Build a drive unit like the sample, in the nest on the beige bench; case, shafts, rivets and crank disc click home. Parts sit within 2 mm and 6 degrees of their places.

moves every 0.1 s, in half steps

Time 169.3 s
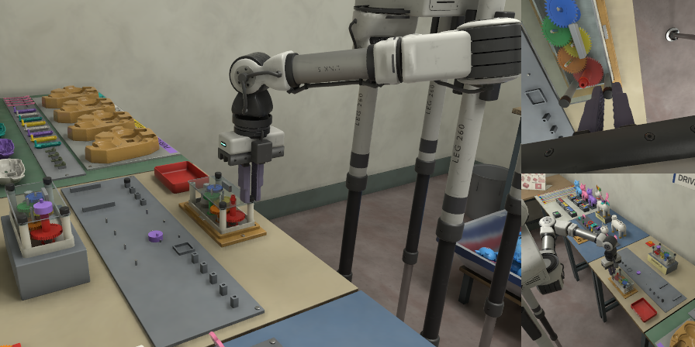C522 R499599461500600499585500553013e584524437

hold
hold
R500500500500500500510
hold
hold
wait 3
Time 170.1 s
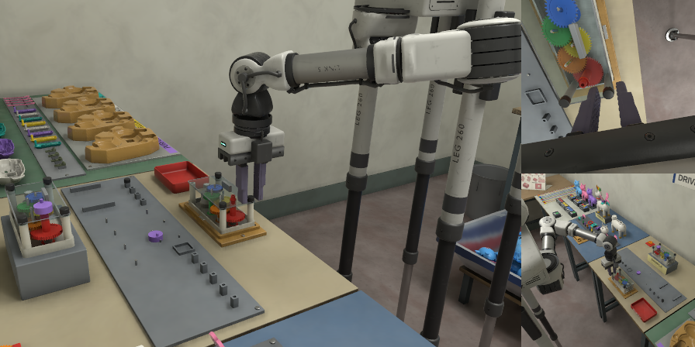C522 R499599461500600499585500553023e584524437

R500498500
R500486500
R497470501
R487448509
R471436519
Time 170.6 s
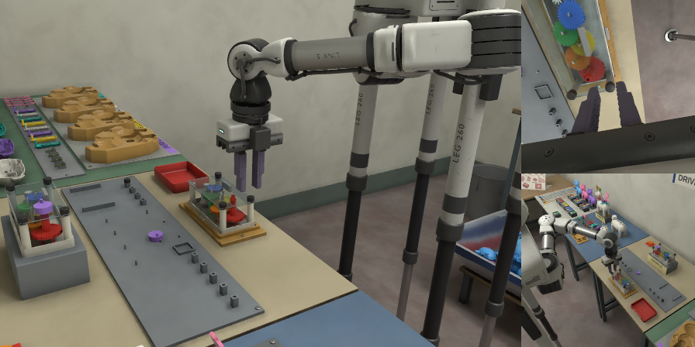C522 R497591462500600499585500553023e583521437

R441450538
R416478557
R400502566
R399514568
R400522566
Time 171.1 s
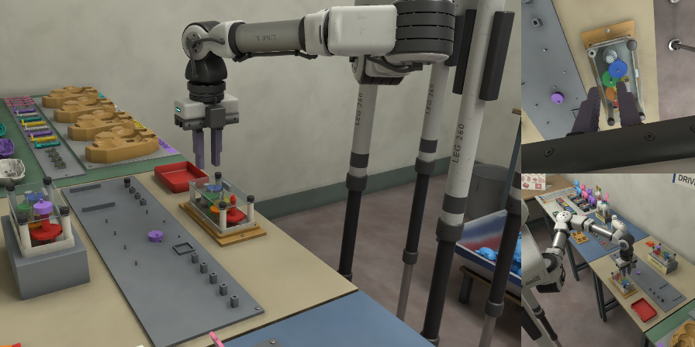C522 R475588477501600499585500553023e558518437

R401528565
R401532565
R401532565
R403534565
R404536564
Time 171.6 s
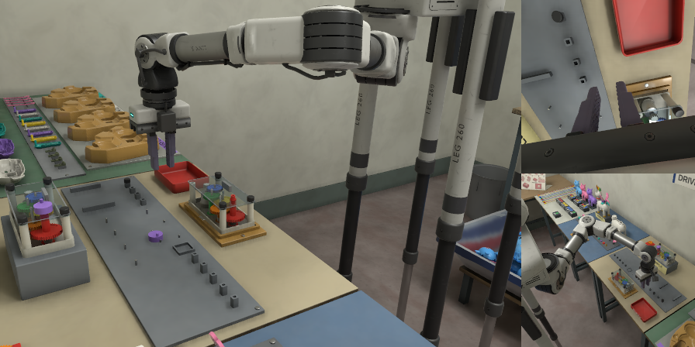C522 R450596493501600499585500553023e527522444

R407538561
R411540558
R424536549
R438532539
R462524523
